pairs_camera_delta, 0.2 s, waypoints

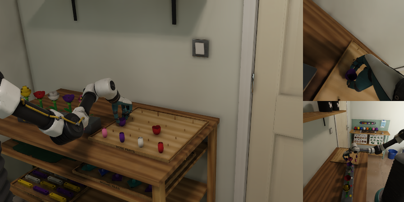R -144 85 1569, 6 93 37, 54 -34 77, 35, tips 15 21 125, 24 71 126, 6 71 125, -10 40 66, -21 39 60. Base. Camera 693, -5 -93 -37

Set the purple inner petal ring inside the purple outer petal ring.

position x=+0 y=+0 z=+0 grip=-16 thumb thumb_x=+0 thumb_y=+1 thumb_z=+0 index index_x=+0 index_y=-4 index_z=+0 middle middle_x=+0 middle_y=-4 middle_z=+0 ring ring_x=+0 ring_y=+0 ring_z=+0 little little_x=+1 little_y=+0 little_z=-1 | base forward=+0 left=+0 turn_left=+0.0
